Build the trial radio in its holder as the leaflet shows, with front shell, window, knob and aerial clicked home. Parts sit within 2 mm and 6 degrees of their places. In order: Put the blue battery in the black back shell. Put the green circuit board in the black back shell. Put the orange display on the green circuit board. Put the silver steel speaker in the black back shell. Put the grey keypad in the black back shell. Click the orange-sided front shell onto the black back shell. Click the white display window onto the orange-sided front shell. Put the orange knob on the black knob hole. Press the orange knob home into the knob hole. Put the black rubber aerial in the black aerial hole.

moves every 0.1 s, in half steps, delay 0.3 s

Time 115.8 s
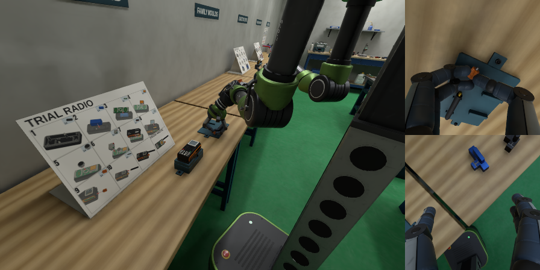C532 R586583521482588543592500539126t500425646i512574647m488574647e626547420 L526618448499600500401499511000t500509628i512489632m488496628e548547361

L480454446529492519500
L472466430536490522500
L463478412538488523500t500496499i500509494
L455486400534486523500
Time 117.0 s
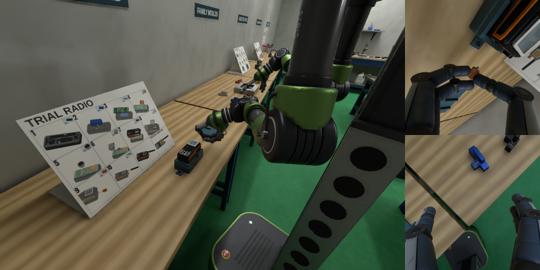C532 R586583521482588543592500539126t500425646i512574647m488574647e626547420 L509607414452584525412454486000t500509629i512489632m488496628e546543320

hold
hold
hold
L501498497
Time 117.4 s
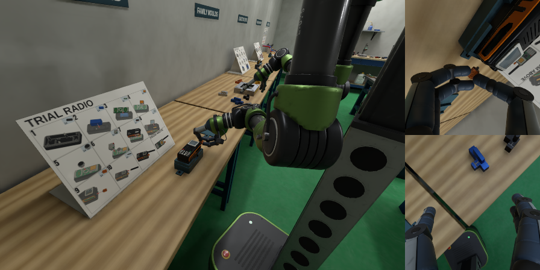C532 R586583521482588543592500539126t500425646i512574647m488574647e626547420 L508608411449582525414452484000t500509629i512489632m488496628e546542318

L500498496498502501500
L497496492497502502500
L497496492497502502500
L496498491
L495498489
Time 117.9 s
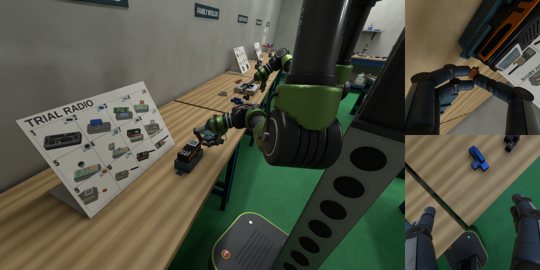C532 R586583521482588543592500539126t500425646i512574647m488574647e626547420 L508607411449582525414451485000t500509629i512489632m488496628e546542318

L494498487t500497499i500510493
L494498487
L496500491
L498500494
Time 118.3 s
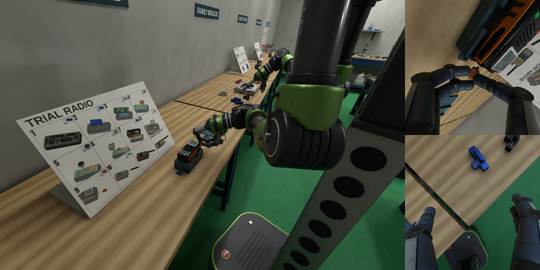C532 R586583521482588543592500539126t500425646i512574647m488574647e626547420 L507607409449582524414451486000t500509629i512489632m488496628e546542316

hold
hold
Lt500498499i500505497
Lt500500499i500501500
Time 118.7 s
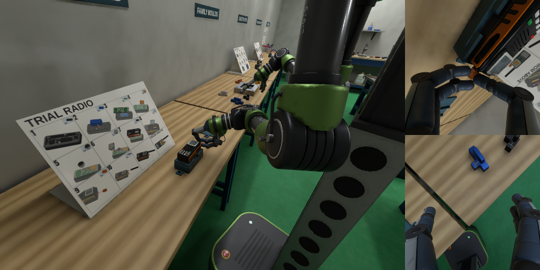C532 R586583521482588543592500539126t500425646i512574647m488574647e626547420 L506607408449582524414451486000t500510629i512489631m488496628e547541315

Lt500502500i500499500m500498500
Lt500503500i500497500m500497500
L501500497t500504500i500496499m500495500
Lt500508500i500492499m500490501
Li500495499m500490502
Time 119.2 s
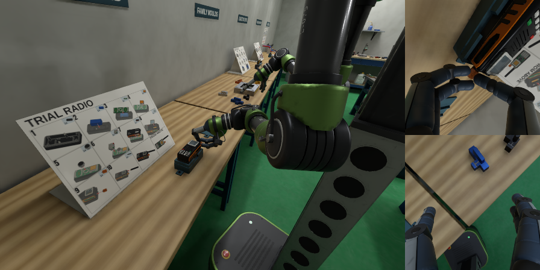C532 R586583521482588543592500539126t500425646i512574647m488574647e626547420 L506607408449582524414451486002t500511629i512488632m488495628e547541315

Lt500506500m500492502
Lt500505501m500495502
hold
L501500502
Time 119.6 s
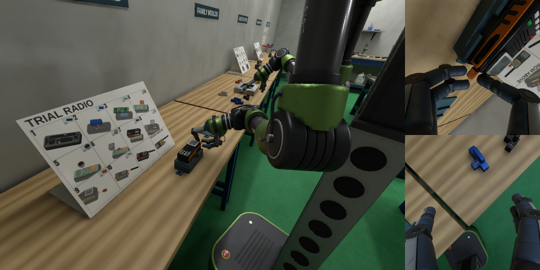C532 R586583521482588543592500539126t500425646i512574647m488574647e626547420 L506607408449582524414451486017t500517629i512482631m488485629e546541315

L505498511t500503501
L503496519t500503501
L497494525t500500501
L488492522t500498500
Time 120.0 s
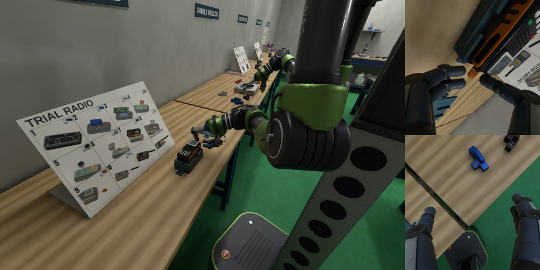C532 R586583521482588543592500539126t500425646i512574647m488574647e626547420 L507607409449582524414451486022t500521629i512482631m488483631e546542316

L481490512
L482492502
L486496493
L491500489
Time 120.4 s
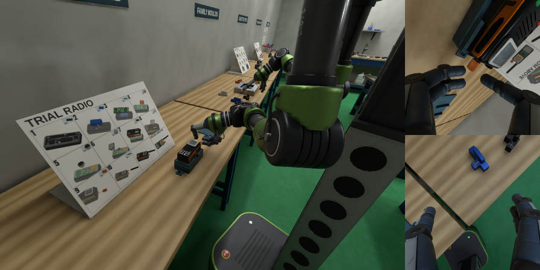C532 R586583521482588543592500539126t500425646i512574647m488574647e626547420 L505606412449583524414451486021t500520630i512482631m488483631e548543319

L493502485
L494502483i500501500
L493504481i500503500
L491506479
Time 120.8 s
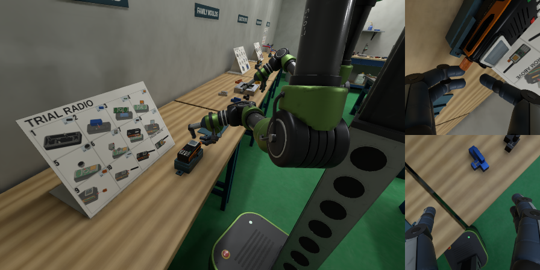C532 R586583521482588543592500539126t500425646i512574647m488574647e626547420 L503606411449582525414451486022t500520630i512479631m488483631e549542318

L491508475i500505499
L491508475i500506499
L491508475i500508499
Li500509498
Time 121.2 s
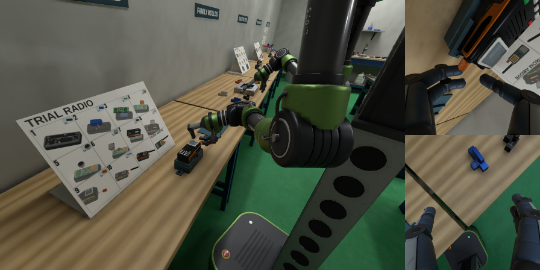C532 R586583522482588543592500539126t500425646i512574647m488574647e626547420 L503606411449582525414451486023t500520630i512477632m488483631e549542317

Li500511497
Li500512497
Li500513496
L494506480i500514496
L499506487i500515495
L503504493i500516495
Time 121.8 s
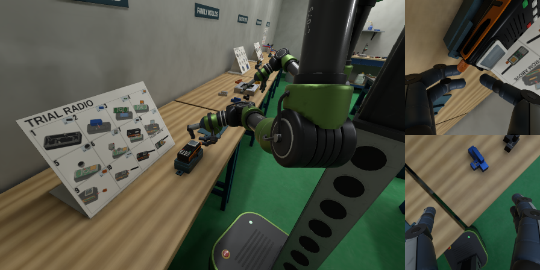C532 R586583522482588543592500539126t500425646i512574647m488574647e626547420 L502606411449582525414451485023t500520630i512476632m488483631e550542317

L507502503i500516494
L508500509
L509498513
L508498516
L506498513i500504498
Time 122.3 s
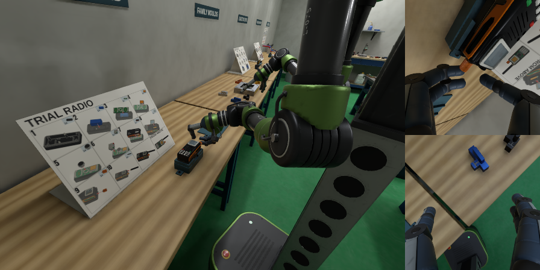C532 R586583521482588543592500539126t500425646i512574647m488574647e626547420 L503606411449582524414451485019t500520630i512484630m488483631e549543318

Li500499501
Li500492503
Li500491504
Li500492503
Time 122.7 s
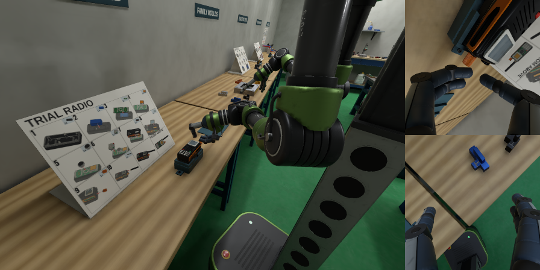C532 R586583521482588543592500539126t500425646i512574647m488574647e626547420 L504606414449582524414451486015t500520630i512492627m488483631e548543320

hold
L505500504499502498500t500502500i500495501m500497500
L511500517498504497500
L520500535496508491500
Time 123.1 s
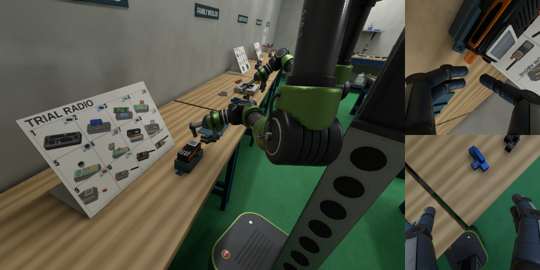C532 R586583521482588543592500539126t500425646i512574647m488574647e626547420 L505606414449582524414451486020t500520630i512483630m488483631e548543320

L532502553497512481500i500499500
L539502565499518472500
L541504568502524466500
L542504573506528465500
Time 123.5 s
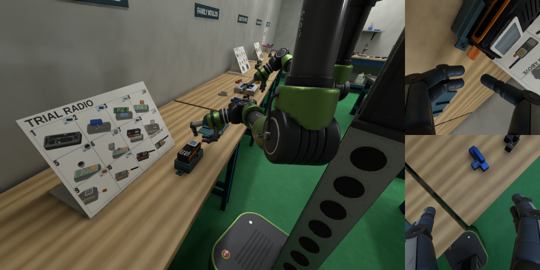C532 R586583521482588543592500539126t500425646i512574647m488574647e626547420 L507606418452584524412453490025t500521630i512480631m488480631e548544324

L544504576511532469500
L551504584509534477500
L559506595501536487500
L561506599488534493500
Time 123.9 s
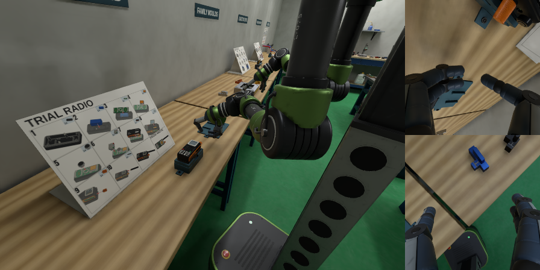C532 R586583521482588543592500539126t500425646i512574647m488574647e626547420 L514607430473591531404471502025t500522630i512480631m488480631e549545328

L558504594477532498500
L551504584467526497500
L546504575462522496500
L541502571460518493500
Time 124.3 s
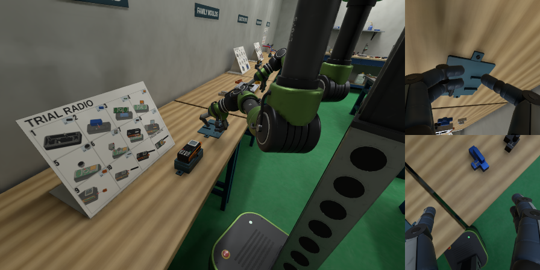C532 R586583521482588543592500539126t500425646i512574647m488574647e626547420 L525608448488594532405480524025t500522630i512480631m488480631e548547341

L540502570462518489500
L538500563468514487500
L531500552479512490500
L522500534488506493500
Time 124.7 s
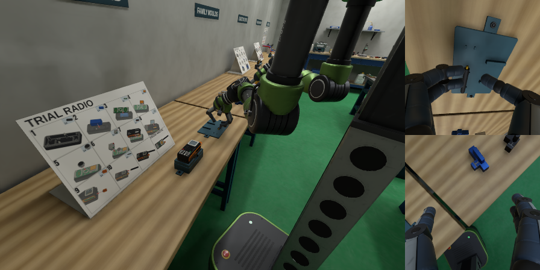C532 R586583521482588543592500539126t500425646i512574647m488574647e626547420 L532609460493599513408488538025t500522630i512480631m488480631e549547362

hold
hold
hold
hold
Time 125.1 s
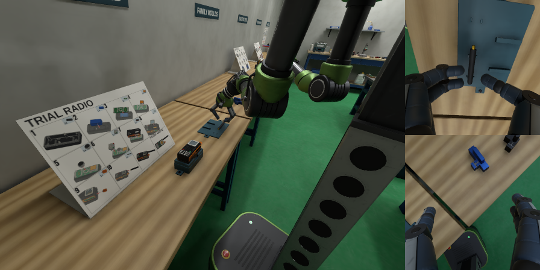C532 R586583522482588543592500539126t500425646i512574647m488574647e626547420 L537610468499600501410499544025t500522630i512480631m488480631e549544374

hold
L500506500
L500514500
L499526498499502498500
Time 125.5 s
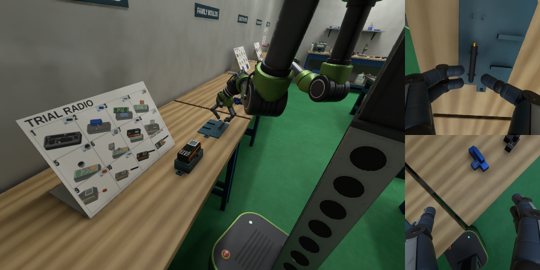C532 R586583521482588543592500539126t500425646i512574647m488574647e626547420 L537610468499600501410499544025t500522630i512480631m488480631e549544374

L499532498
L501536497
L501534497500500500500
L501528497
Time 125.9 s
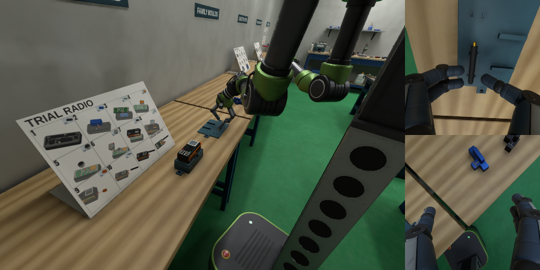C532 R586583521482588543592500539126t500425646i512574647m488574647e626547420 L537614469500600500411500545025t500522630i512480631m488480631e549544375

L501520497
L501512497
hold
hold
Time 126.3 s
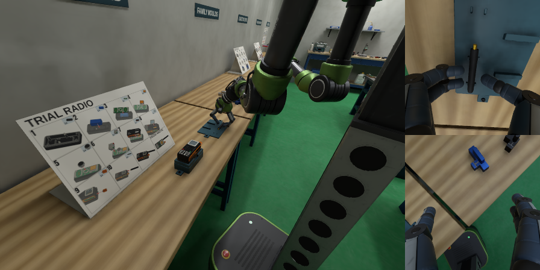C532 R586583521482588543592500539126t500425646i512574647m488574647e626547420 L537619469500600500411500545025t500522630i512480631m488480631e549544377

Lt500496500i500505500m500504500
Lt500495500m500505500
Lt500495500i500505500m500505500
Lt500495500i500505500m500505500
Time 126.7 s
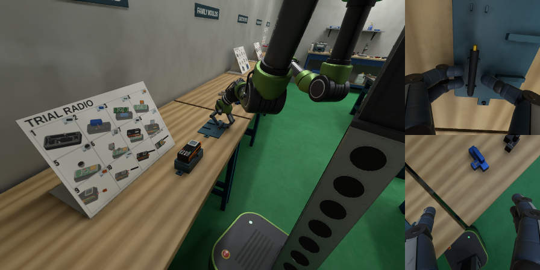C532 R586583521482588543592500539126t500425646i512574647m488574647e626547420 L537620469500600500411500545021t500520629i512482631m488481631e549544377

Lt500495500i500505500m500505500
Lt500495500i500505500m500505500
Lt500495500i500505500m500505500
Lt500499499i500501499m500501499
